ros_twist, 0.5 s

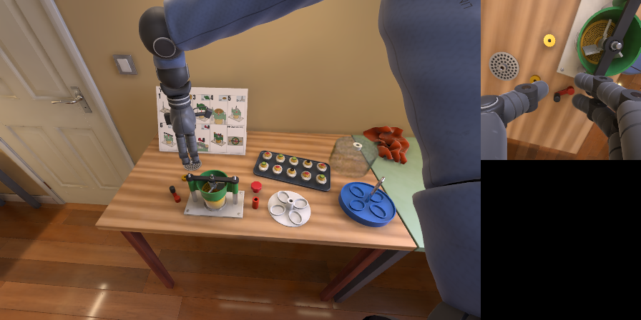R 664 63 190, -1 0 -100, -100 -3 1, 31, tips 0 -28 177, 15 26 178, -15 26 179. Base. Camera 139 -17 620, 73 -12 -67, -17 -99 0

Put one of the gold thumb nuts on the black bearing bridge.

twist: {linear: {x: 0.094, y: 0.079, z: -0.143}, angular: {x: 0.00, y: 0.00, z: 0.43}}
gripper: {position: 0.032}
thumb: {thumb_x: 0.000, thumb_y: 0.000, thumb_z: 0.000}
index: {index_x: 0.000, index_y: 0.000, index_z: 0.000}
middle: {middle_x: 0.000, middle_y: 0.000, middle_z: 0.000}
cmd_vel: {linear: {x: 0.000, y: 0.000}, angular: {z: 0.000}}
